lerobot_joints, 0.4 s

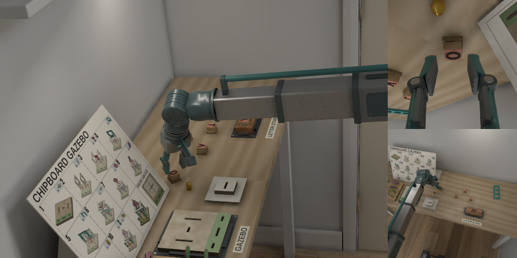R joints -1 86 154 133 -16 -73 53, 848 -41 858, 23 -26 -94, 75 66 0, 38. Torso joints 638. Base. Camera 308 1369 1805, 28 -83 -49, -96 -25 -11
{"j1.pos": -1.4, "j2.pos": 85.6, "j3.pos": 154.3, "j4.pos": 133.1, "j5.pos": -16.2, "j6.pos": -72.6, "j7.pos": 52.9, "grip.pos": 40, "t1.pos": 638.2, "forward.pos": 0.0, "left.pos": 0.0, "turn_left.pos": 0.0}

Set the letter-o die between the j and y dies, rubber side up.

{"j1.pos": -0.9, "j2.pos": 83.8, "j3.pos": 159.3, "j4.pos": 138.2, "j5.pos": -16.4, "j6.pos": -70.9, "j7.pos": 53.4, "grip.pos": 40, "t1.pos": 638.2, "forward.pos": 0.0, "left.pos": 0.0, "turn_left.pos": 0.0}
